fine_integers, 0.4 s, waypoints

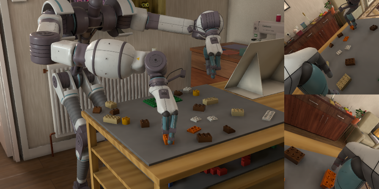R 971 -192 38, 0 0 -100, 87 -49 0, 35, tips 21 20 153, 21 96 155, 9 54 93. L 761 242 141, 0 -1 -100, -87 49 0, 22, tips 22 -29 153, 22 -88 154, 8 -54 93. Base. Camera 1788 -887 546, -77 55 -32, 59 81 -2
97097,-19227,3828,-27136,-15784,-10,3499,2135,1972,15311,2111,9614,15484,851,5408,9253,76089,24197,14090,15758,-27072,117,2187,2159,-2876,15341,2218,-8798,15444,834,-5409,9285,0,0,0

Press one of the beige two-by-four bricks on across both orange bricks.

97092,-19214,3721,-27133,-15786,-21,2670,2136,2683,15311,2213,8843,15485,850,5468,9224,76573,23736,13552,16171,-26830,122,2217,2170,-2841,15348,2180,-8825,15443,828,-5408,9295,0,2,0
